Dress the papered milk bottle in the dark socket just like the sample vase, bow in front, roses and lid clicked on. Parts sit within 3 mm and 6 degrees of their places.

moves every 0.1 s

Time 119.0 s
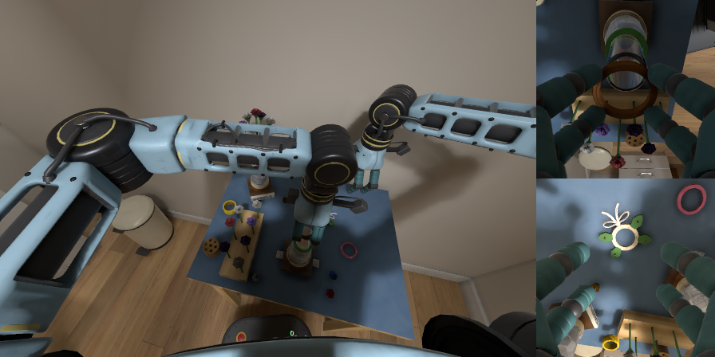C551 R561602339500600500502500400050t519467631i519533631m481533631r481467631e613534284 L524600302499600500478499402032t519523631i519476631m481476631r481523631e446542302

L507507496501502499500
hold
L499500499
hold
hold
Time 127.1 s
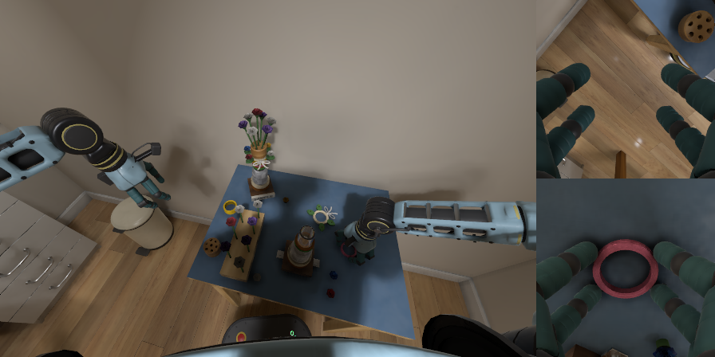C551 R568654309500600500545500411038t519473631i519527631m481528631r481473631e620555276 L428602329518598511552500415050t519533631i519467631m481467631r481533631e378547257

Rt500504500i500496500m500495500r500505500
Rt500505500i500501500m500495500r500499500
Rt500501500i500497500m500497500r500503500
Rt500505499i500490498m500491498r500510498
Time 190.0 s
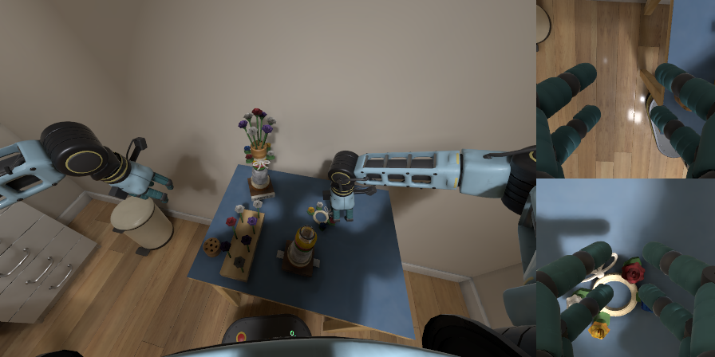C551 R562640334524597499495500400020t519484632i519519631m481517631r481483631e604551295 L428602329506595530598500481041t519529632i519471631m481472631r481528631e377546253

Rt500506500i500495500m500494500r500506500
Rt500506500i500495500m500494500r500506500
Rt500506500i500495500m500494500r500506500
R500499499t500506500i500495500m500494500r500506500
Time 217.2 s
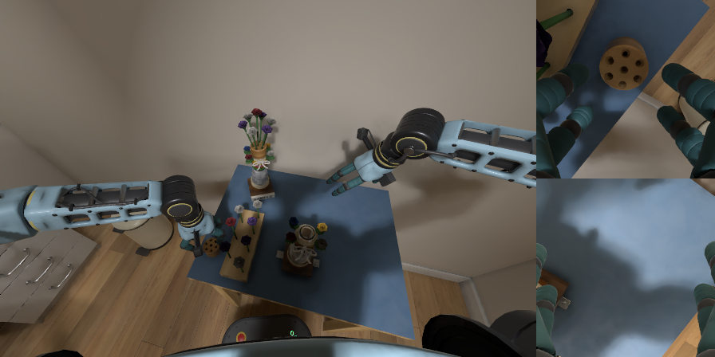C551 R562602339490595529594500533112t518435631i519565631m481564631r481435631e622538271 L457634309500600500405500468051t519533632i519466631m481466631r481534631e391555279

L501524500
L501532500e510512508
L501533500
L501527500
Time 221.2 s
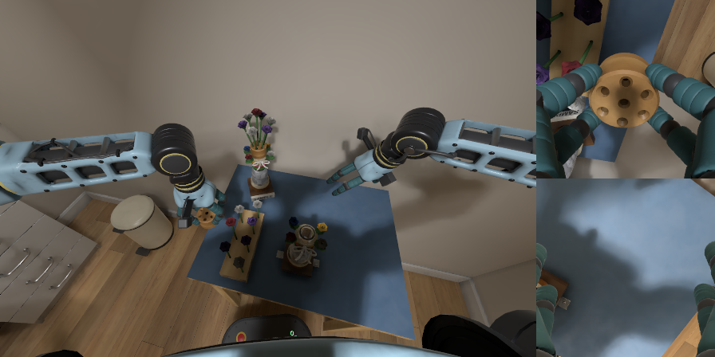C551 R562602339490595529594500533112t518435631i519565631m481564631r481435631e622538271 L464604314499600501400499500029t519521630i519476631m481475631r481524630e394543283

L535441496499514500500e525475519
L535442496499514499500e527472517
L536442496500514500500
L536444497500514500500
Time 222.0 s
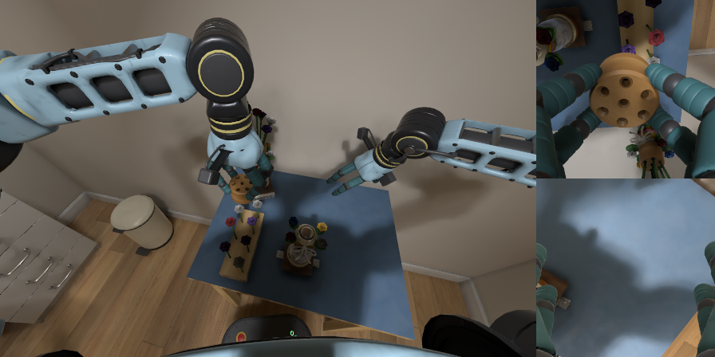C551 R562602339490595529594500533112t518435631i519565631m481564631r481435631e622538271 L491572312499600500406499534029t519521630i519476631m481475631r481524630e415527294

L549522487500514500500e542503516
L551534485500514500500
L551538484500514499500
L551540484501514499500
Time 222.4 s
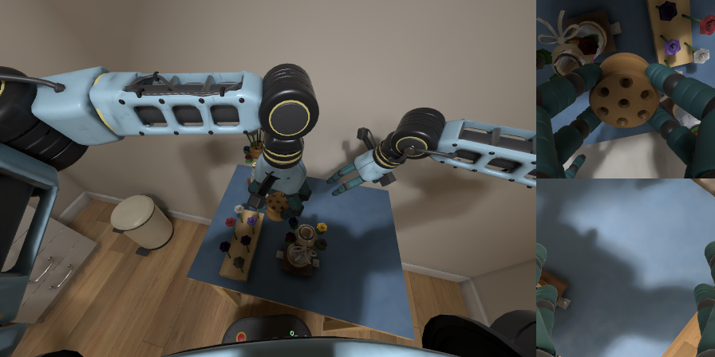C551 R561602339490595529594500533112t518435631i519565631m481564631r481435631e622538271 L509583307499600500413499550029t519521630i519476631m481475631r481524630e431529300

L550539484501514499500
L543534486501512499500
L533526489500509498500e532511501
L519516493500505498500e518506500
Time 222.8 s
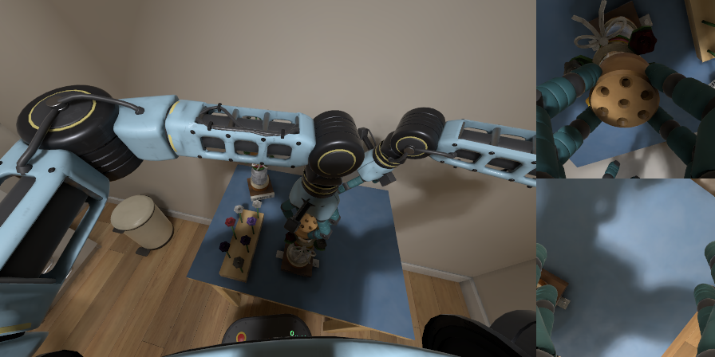C551 R561602339490595529594500533112t518435631i519565631m481564631r481435631e622538271 L523595303499600500421499561029t519521630i519476631m481475631r481524630e446535302

hold
hold
L499500499
hold
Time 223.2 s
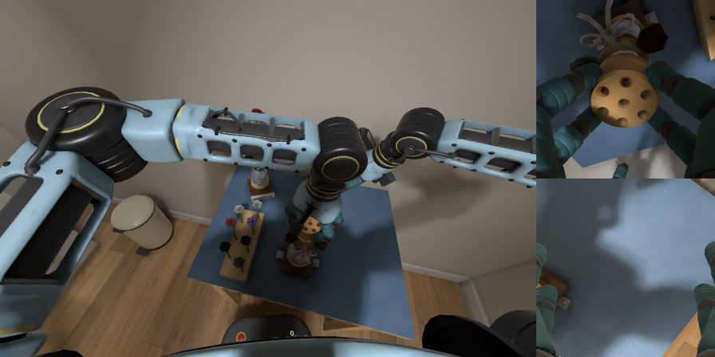C551 R561602339490595529594500533112t518435631i519565631m481564631r481435631e622538271 L525596302500600500422500562029t519521630i519476631m481475631r481524630e449535301

hold
L500502498500501500500
L500504498
L500506498500502500500
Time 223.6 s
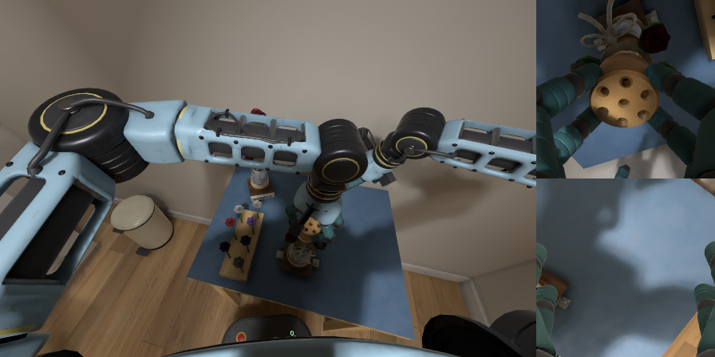C551 R561602339490595529594500533112t518435631i519565631m481564631r481435631e622538271 L525597302500600500422500563029t519521630i519476631m481475631r481524630e449536302

L500506498t499480493i501534484m501535484r501466485
L500506498
L499506498
L499507499
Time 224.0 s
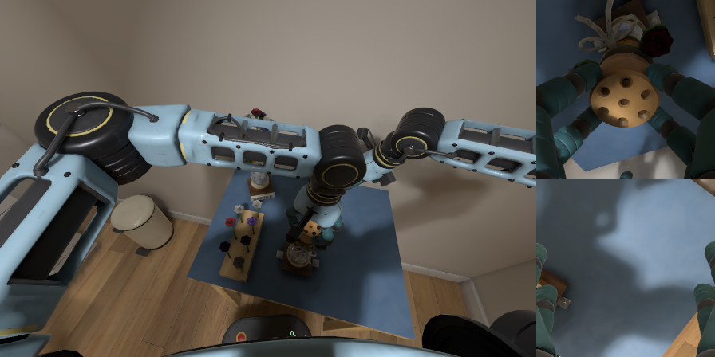C551 R561602339490595529594500533112t518435631i519565631m481564631r481435631e622538271 L525599302500600500423500564029t519521630i519476631m481475631r481524631e449537302

L499507499
L499506499
hold
L499499499
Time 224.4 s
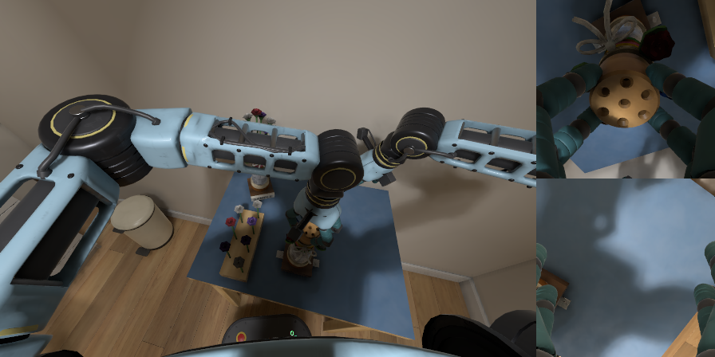C551 R561602339490595529594500533112t518435631i519565631m481564631r481435631e622538271 L525601302500600500423500564029t519521630i519476631m481475631r481524631e449538302

Li501534483m501535483r501466484
hold
hold
Li501534484m501534484r501466484
hold
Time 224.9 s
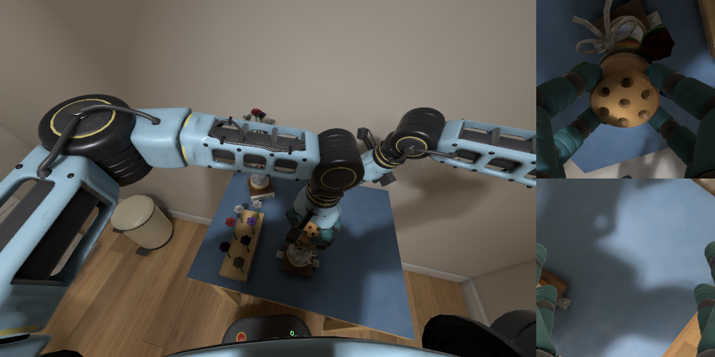C551 R561602339490595529594500533112t518435631i519565631m481564631r481435631e622538271 L525600302500600500423500564029t519521630i519476631m481475631r481524631e449538302

L499500499
L499503499
L499506499
L499509498i501534484m501534484r501466484
L499511499
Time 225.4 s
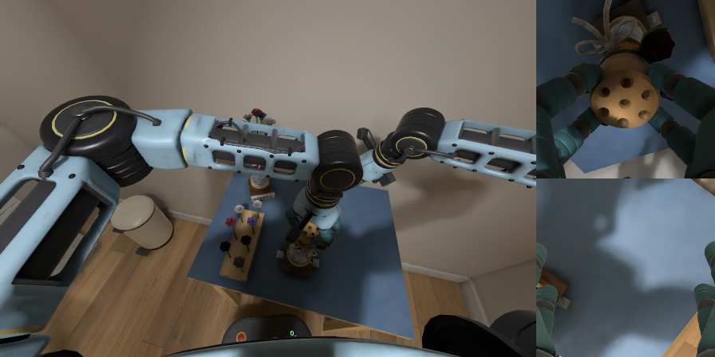C551 R562602339490595529594500533112t518435631i519565631m481564631r481435631e622538271 L525601302500600500423500564029t519522630i519476630m481476630r481524631e450538302

Lt499478491
L500510499
hold
L500509499
L500504499
L500500499
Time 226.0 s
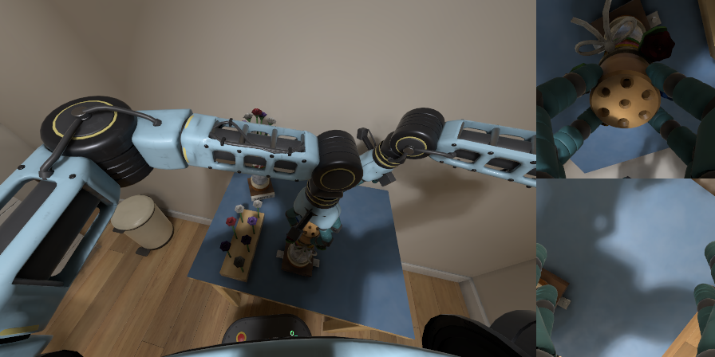C551 R562602339490595529594500533112t518435631i519565631m481564631r481435631e622538271 L526601303500600500423500564029t520521630i519476630m481476630r481524631e450538302

L500499499
hold
hold
hold
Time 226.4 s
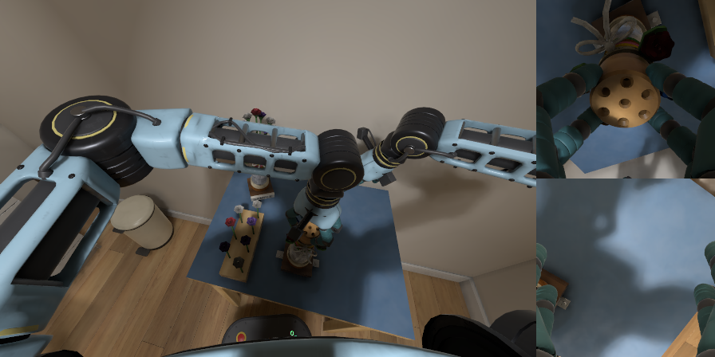C551 R561602339490595529594500533112t518435631i519565631m481564631r481435631e622538271 L525601302500600500423500564029t520521630i519476630m481476630r481524631e449538302

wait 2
Lt499479492i500532486m500532486r500468486
Lt499490497i500516495m500516495r500484495
Lt500501500i500499500m500499500r500501500
Lt500502500i500498500m500498500r500502500
Lt500504500i500496500m500496500r500504500
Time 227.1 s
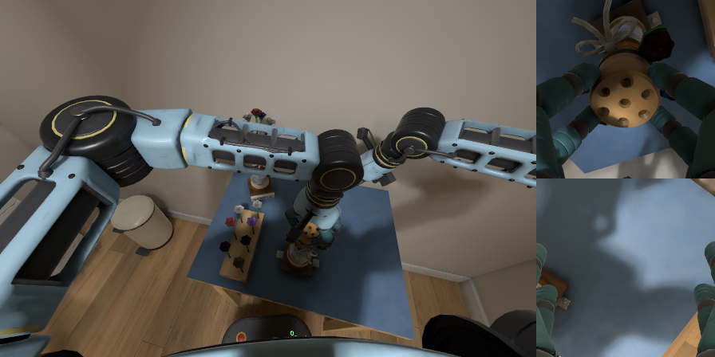C551 R561602339490595529594500533112t518435631i519565631m481564631r481435631e622538271 L525601302500600500423500564033t520523630i519474631m481473631r481527631e449538302

Lt499510500i500492500m500492500r500508500
Lt499512500i500490500m500490500r500509500
Lt499511500i500494500m500495500r500506500
Lt499504500i500498500r500501500
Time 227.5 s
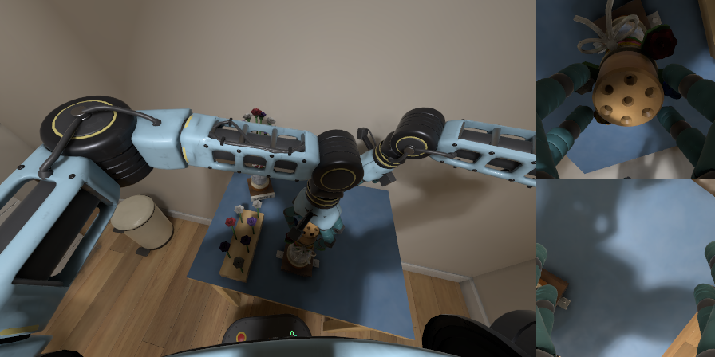C551 R561602339490595529594500533112t518435631i519565631m481564631r481435631e622538271 L525601302500600500423500564053t519535630i519466631m481465631r481535631e449538302

Lt500499500
hold
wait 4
L499491499500499500500
L498478499
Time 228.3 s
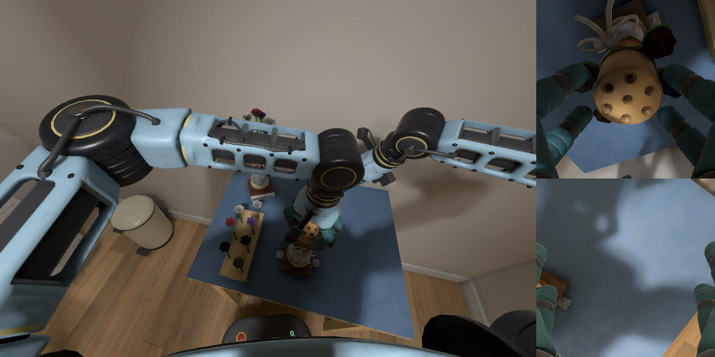C551 R561602339490595529594500533112t518435631i519565631m481564631r481435631e622538271 L525599302500600500422500563053t519534631i519466631m481465631r481534631e449538302

L495472497499497501500
L490476495497494502500
L483483491494490504500
L476487489491486505500
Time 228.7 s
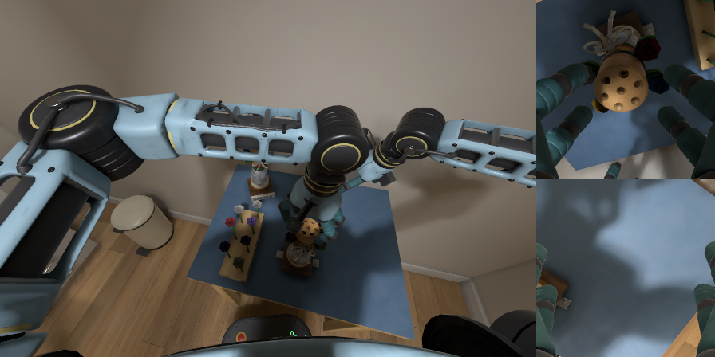C551 R561602339490595529594500533112t518435631i519565631m481564631r481435631e622538271 L521591300497600495417500556053t519534631i519466631m481465631r481534631e447535302

L472488488489482506500e481496500
L469489487488481506500
L469489488488480506500
L468490489487481506500
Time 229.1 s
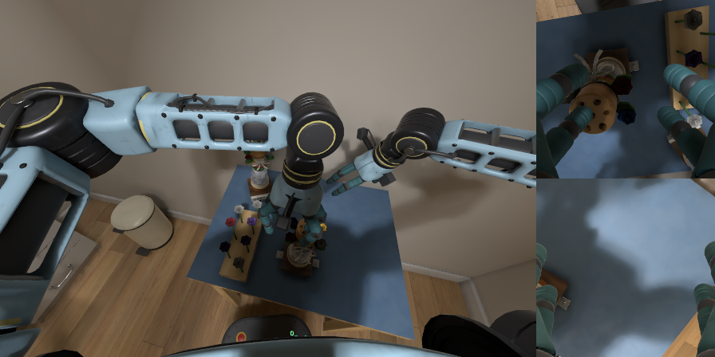C551 R561602339490595529594500533112t518435631i519565631m481564631r481435631e622538271 L511587296493598480407501536053t519534631i519466631m481465631r481534631e439534301

L468492496487481505500
L468495503486481504500
L469499511486480503500
L471503516486480502500
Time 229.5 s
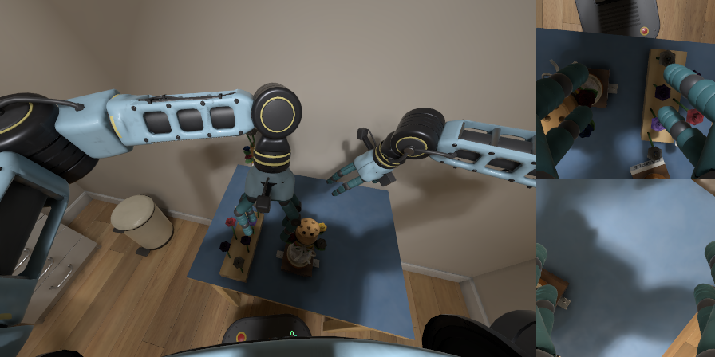C551 R561602339490595529594500533112t518435631i519565631m481564631r481435631e622538271 L500586297496593463401501512053t519534631i519466631m481465631r481534631e429537301

L474508520487481500500e474512495
L477514522487481498500
L480518523488481496500
L482521523488481495500
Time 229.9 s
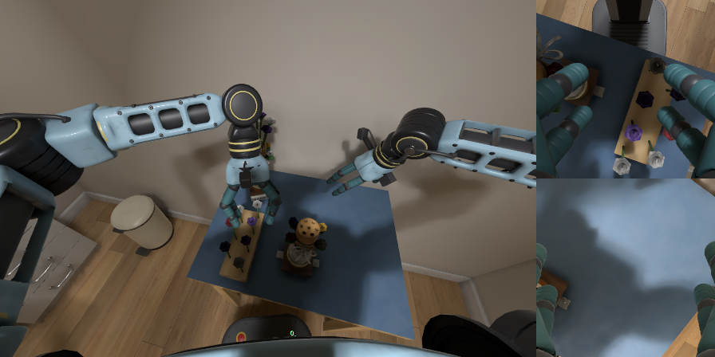C551 R562602339490595529594500533112t518435631i519565631m481564631r481435631e622538271 L493590305509585449401504488053t519534631i519466631m481465631r481534631e420542299

L482522523488481494500
L482523523488481494500
L482523523488481494500
L483523523488481494500
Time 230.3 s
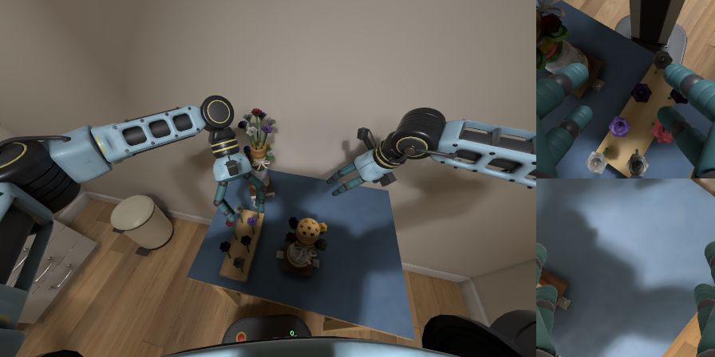C551 R562602338490595529594500533112t518435631i519565631m481564631r481435631e622538270 L488598314529575440407507464053t519534631i519466631m481465631r481534631e414550297

L483523523488481494500
L483523523488481494500
L483523523488481495500
L483522523488481495500e500518496
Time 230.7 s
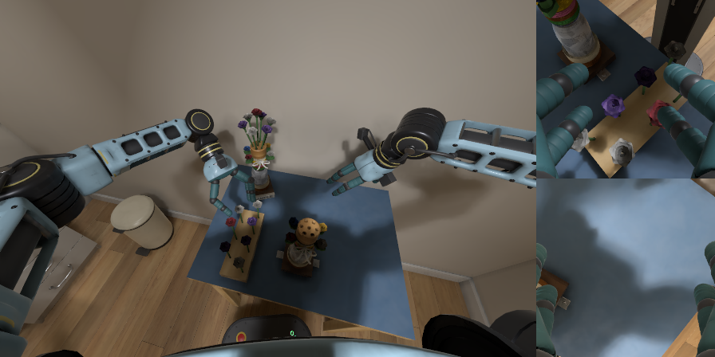C551 R562602338490595529594500533112t518435631i519565631m481564631r481435631e622538270 L482606322548563438418506443053t519534631i519466631m481465631r481534631e412558295

L483522522488481495500e502517497
L483522522489481494500e504518498
L485520520490483495500e507517499
L488517516492486496500
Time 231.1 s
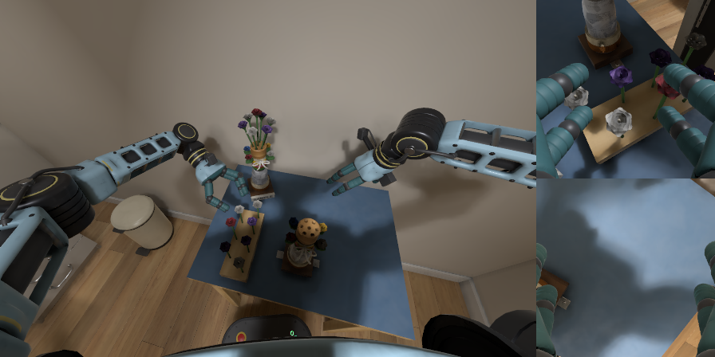C551 R562602338490595529594500533112t518435631i519565631m481564631r481435631e622538270 L477614331565550443433501425053t519534631i519466631m481465631r481534631e413565293

L492511510494491497500
hold
hold
hold
hold
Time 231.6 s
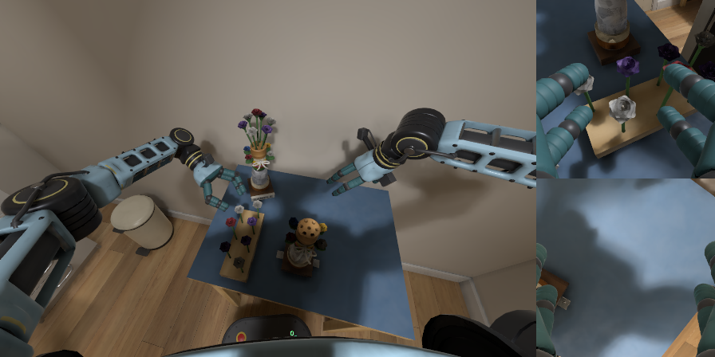C551 R562602338490595529594500533112t518435631i519565631m481564631r481435631e622538270 L476616333569547445438500422053t519534631i519466631m481465631r481534631e415567293

L500502499t500499500i500501500m500501500r500499500
L501514499t500488500i500512500m500512500r500488500
L502527499
L505531496500499501500t500493500i500507500m500508500r500493500
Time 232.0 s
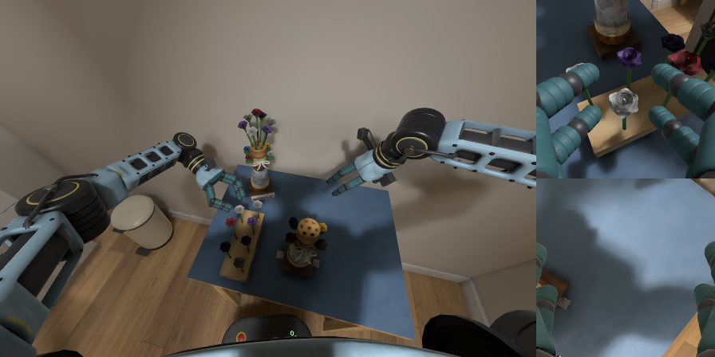C551 R562602338490595529594500533112t518435631i519565631m481564631r481435631e622538270 L476622333569546445438499422033t519524631i519475631m481474631r481525631e417569294

L508528494t500497500i500506499m500506499r500494499
L511520490t500498500i500503500m500503500r500497500
L512513489501500500500i500504499m500503499r500496499
L508507491i500501501m500501501r500499501
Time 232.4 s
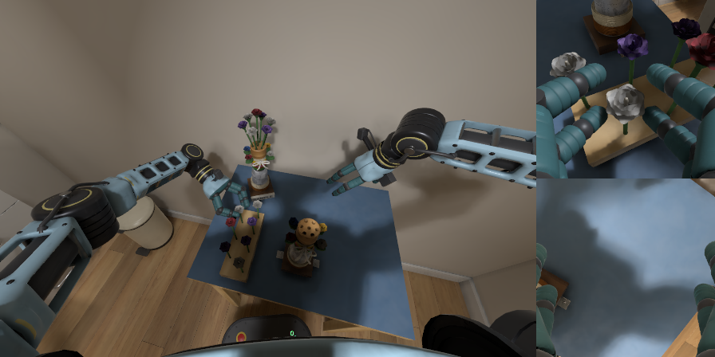C551 R562602338490595529594500533112t518435631i519565631m481564631r481435631e622538270 L480629330569547445438499421027t519522631i519479630m481478630r481521630e419574293

L504502495t500498499i500504499m500504499r500496499
Lt500501501i500499501m500499501r500501501
Lt500497500i500504499m500504499r500496499
Lt500500501i500498501m500499501r500502501
Lm500502500r500498500
Lm500506498r500494498
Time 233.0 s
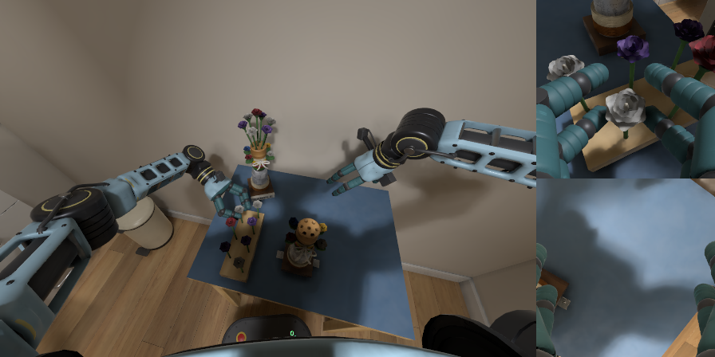C551 R562602338490595529594500533112t518435631i519565631m481564631r481435631e622538270 L481629330569547445438499421026t519521631i519479631m481480631r481520631e419574293

Li500499500m500506498r500494498
Lm500505499r500495499
Lm500505499r500495498
Lm500505499r500495498
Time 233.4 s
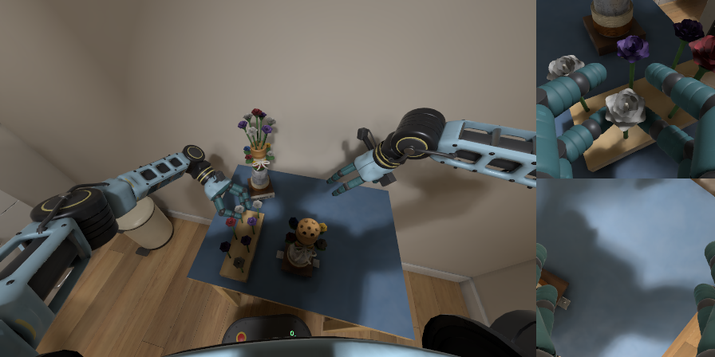C551 R562602338490595529594500533112t518435631i519565631m481564631r481435631e622538270 L481629330569547445438499421027t519521631i519479631m481486629r481514629e419574293

Lm500505498r500495498
Lm500505498r500496499
Lm500504499r500496499
Lm500504499
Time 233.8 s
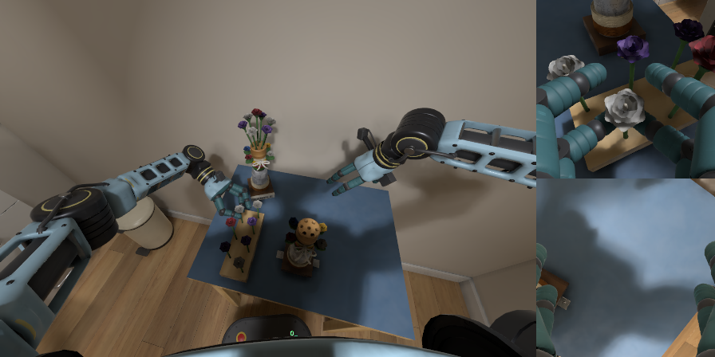C551 R562602338490595529594500533112t518435631i519565631m481564631r481435631e622538270 L481629330569547445438499421027t519521631i519479631m481490628r481509628e419574293

Lr500496499
hold
hold
L499487499
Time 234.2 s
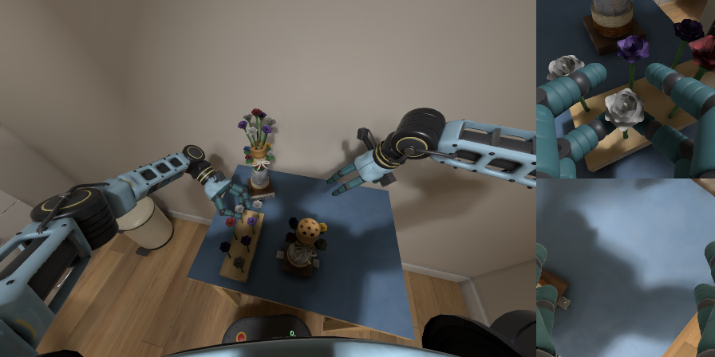C551 R562602338490595529594500533112t518435631i519565631m481564631r481435631e622538270 L481629330569547445438499421027t519521631i519479631m481491628r481509628e419574293

L499473499e488486501
L499460499499497500500e479479499
L500454498498494500500
L503446498496490501500
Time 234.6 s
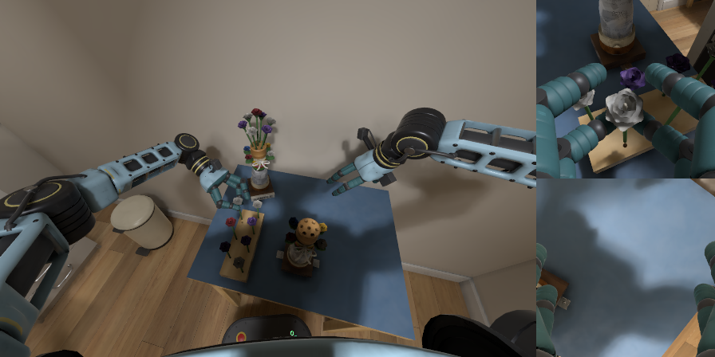C551 R562602338490595529594500533112t518435631i519565631m481564631r481435631e622538270 L481615330571547448442498419027t519521631i519479631m481491628r481509628e412568292

L507440497494486501500
L517440494493484501500
L528443491493483500500
L538449489493483499500
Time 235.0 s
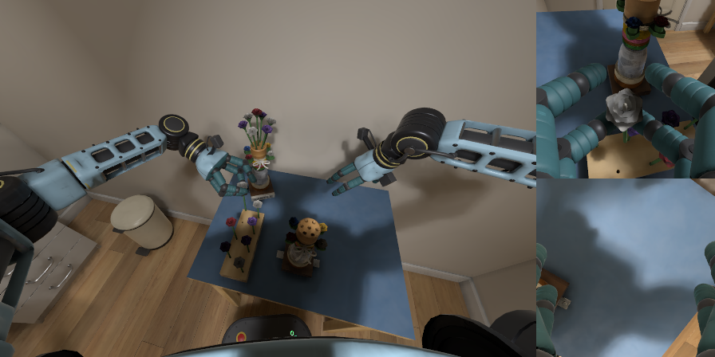C551 R562602338490595529594500533112t518435631i519565631m481564631r481435631e623538270 L488595328579545459459491409027t519521631i519478631m481491628r481509628e402561288

L543451488493483499500
L545453487493483499500
L546453487493483499500
L544456487493483499500
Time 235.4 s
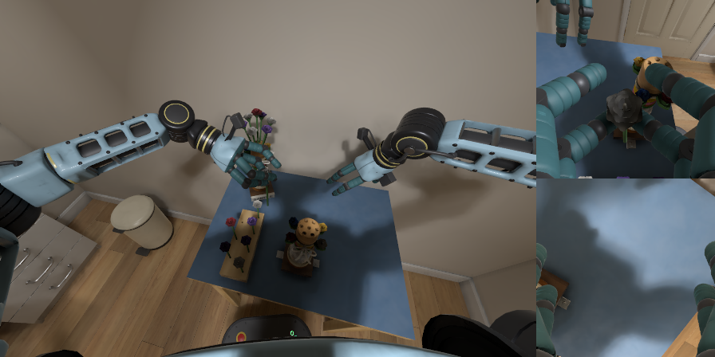C551 R562602339490595529594500533112t518435631i519565631m481564631r481435631e622538271 L504578324586542473478483404027t519521631i519478631m481491628r481508628e400555287

L542460487493484499500
L539473483494485499500
L535487479495487499500
L530500476496488499500
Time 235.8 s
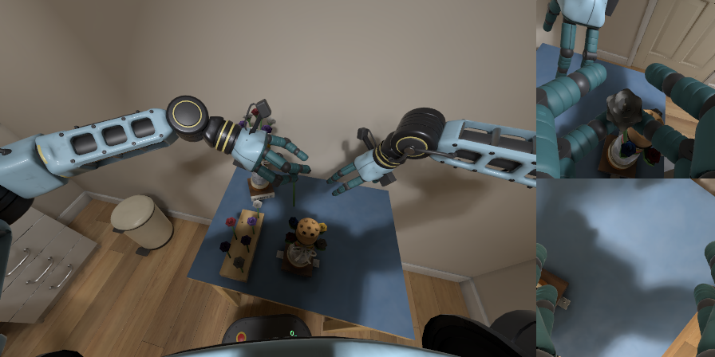C551 R562602339490595529594500533112t518435631i519565631m481564631r481435631e622538271 L518570319590541485495476403027t519521631i519478631m481491628r481508628e401549289

L524506477496490498500
L515506483
hold
hold
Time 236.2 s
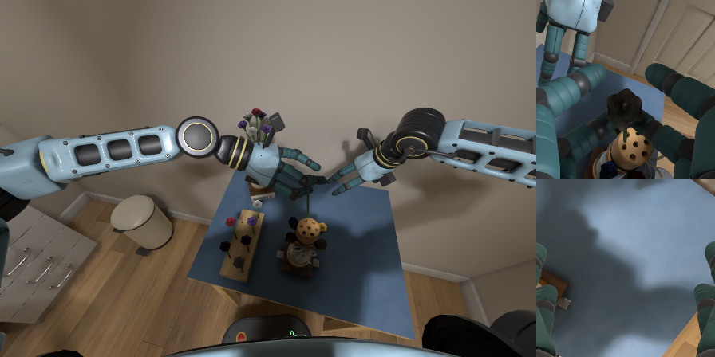C551 R562602339490595529594500533112t518435631i519565631m481564631r481435631e622538271 L523571314592539491502473404027t519521631i519478631m481491628r481508628e402547290

hold
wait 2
L498502499500500501500
L497505499500500502500
L498507498
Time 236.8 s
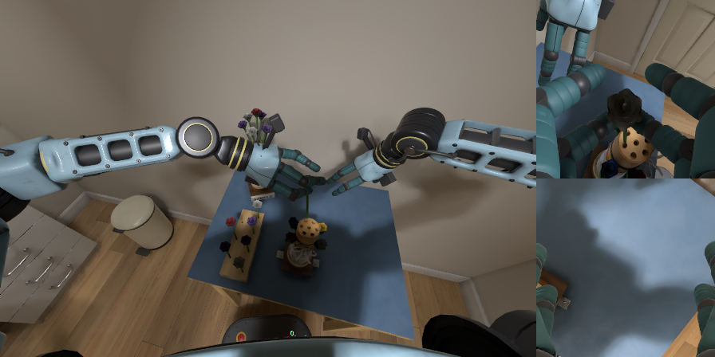C551 R562602339490595529594500533112t518435631i519565631m481564631r481435631e622538271 L523572314591540491502473404027t519521631i519478631m481491628r481508628e402547290

L499508497
L500509496
L500510496
L500512495e502503501
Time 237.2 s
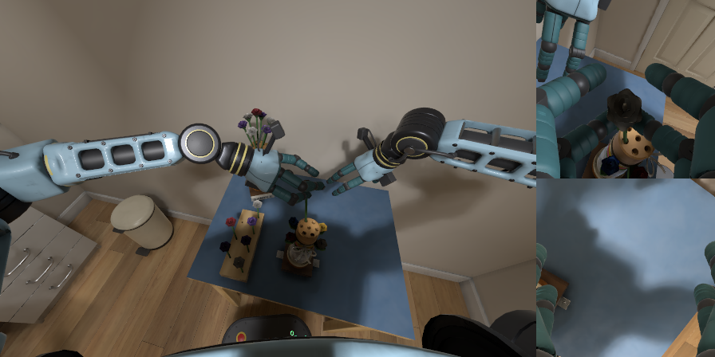C551 R562602339490595529594500533112t518435631i519565631m481564631r481435631e622538271 L523575313591540491502473404027t519521631i519478631m481491628r481508628e402548290

L500513495
L500509496
hold
L499501498
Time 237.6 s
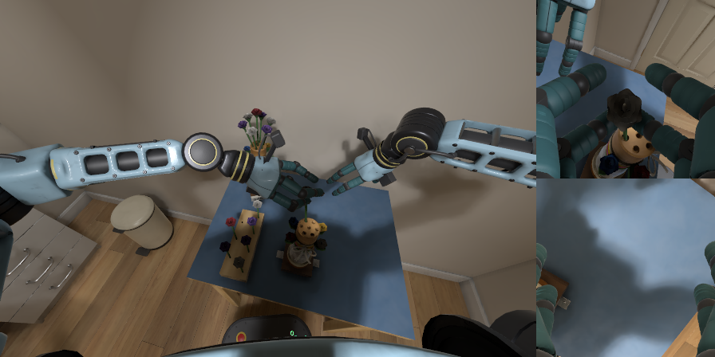C551 R562602339490595529594500533112t518435631i519565631m481564631r481435631e622538271 L523579312591540491502473404027t519521631i519478631m481491628r481508628e402549290

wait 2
Lm500502499r500498499
Lm500501500r500499500
Lt500501500i500499500m500499500r500501500
Lt500504500i500496500m500497500r500503500
Lt500503500i500498500m500496500r500504500
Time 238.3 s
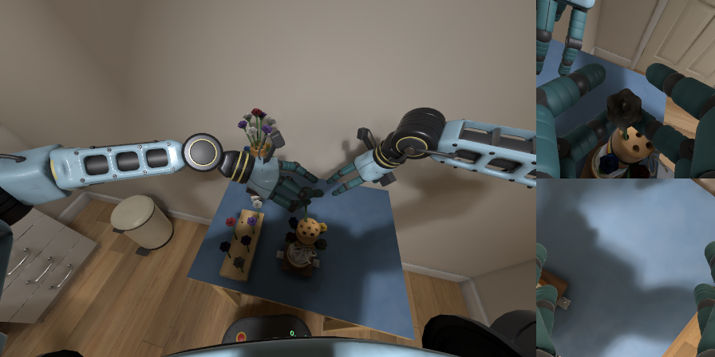C551 R562602339490595529594500533112t518435631i519565631m481564631r481435631e622538271 L523579312591540491502473404029t519523631i519477631m481489628r481510628e402549290

hold
Lm500492502r500509502
Lt500499500m500491502r500510502
Lm500492502r500509502
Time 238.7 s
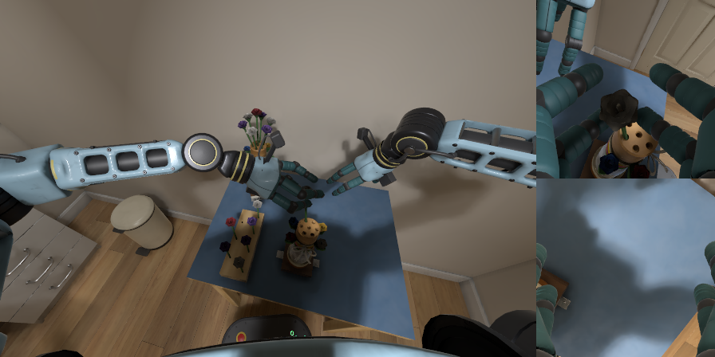C551 R562602339490595529594500533112t518435631i519565631m481564631r481435631e622538271 L523579312591540491502473404032t519524631i519476631m481482629r481517629e402549290

Lm500494502
Lr500503501
Lr500502501
Lm500499500
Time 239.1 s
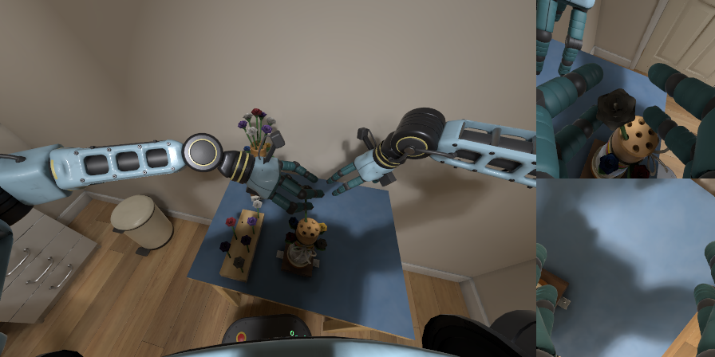C551 R562602339490595529594500533112t518435631i519565631m481564631r481435631e622538271 L523579312591540491502473404031t519524631i519476631m481477631r481523631e402549290

hold
L498499499t500499500i500501500m500501500
L490495500r500499500
L480490501
L474483501
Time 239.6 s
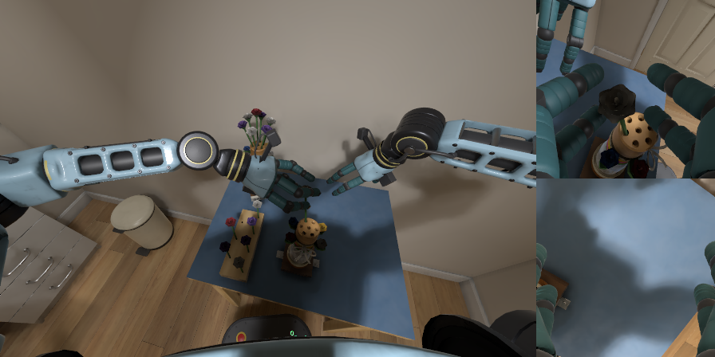C551 R562602339490595529594500533112t518435631i519565631m481564631r481435631e622538271 L520578313591540491502473404030t519523631i519477631m481478631r481523631e400549288

L474478501
L477482499501500500500
L479492498502500501500
L475510494503500501500
